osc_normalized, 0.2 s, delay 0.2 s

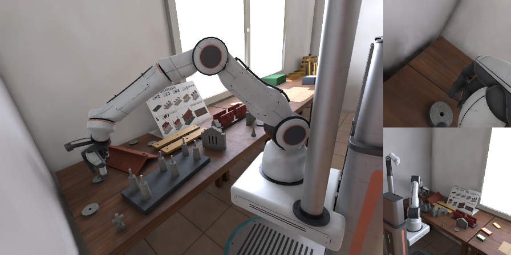R 667 445 825, 1 7 -100, 100 0 1, 31, tips 22 30 159, 23 104 160, 9 62 106, -14 57 94, -31 56 84. Base. Camera -101 631 1255, 64 -67 -38, -75 -65 -13

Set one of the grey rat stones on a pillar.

[0.000, 0.001, -0.050, 0.000, 0.000, 0.000, 0.54, 0.000, 0.000, 0.000, 0.000, 0.000, 0.000, 0.000, 0.000, 0.000, 0.000, 0.000, 0.000, 0.000, 0.000, 0.000, 0.000, 0.000, 0.000]
